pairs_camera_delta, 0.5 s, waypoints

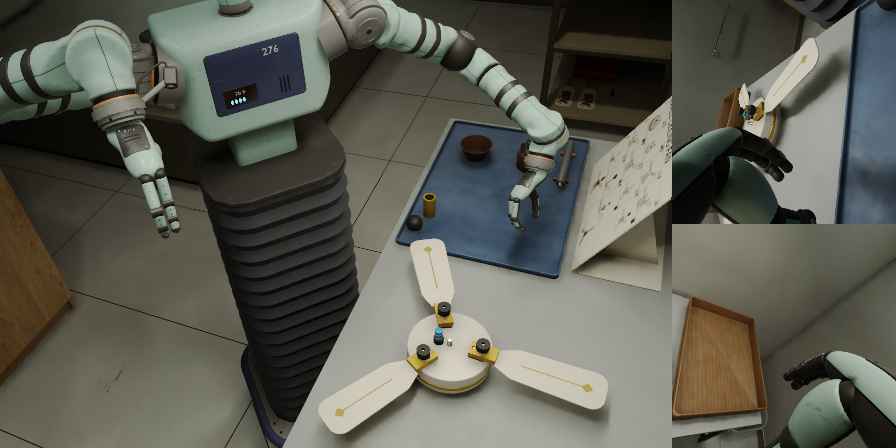R -229 -26 843, 10 73 67, 38 60 -71, 81, tips 13 -10 103, 18 89 104, 3 90 105. L 435 -10 1446, 30 86 42, 80 -46 38, 39, tips 13 -14 104, 17 -65 105, 4 -66 105. Base. Camera 1938, -10 -73 -67

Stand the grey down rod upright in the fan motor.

R: position x=+0 y=+0 z=+0 rotation rx=+0.1 ry=+0.0 rz=+0.0 | L: position x=+56 y=-56 z=+64 rotation rx=-5.5 ry=-21.8 rz=-26.7 grip=+1 thumb thumb_x=+0 thumb_y=+0 thumb_z=+0 index index_x=+0 index_y=+0 index_z=+0 middle middle_x=+0 middle_y=+0 middle_z=+0 | base forward=+0 left=+0 turn_left=+0.0
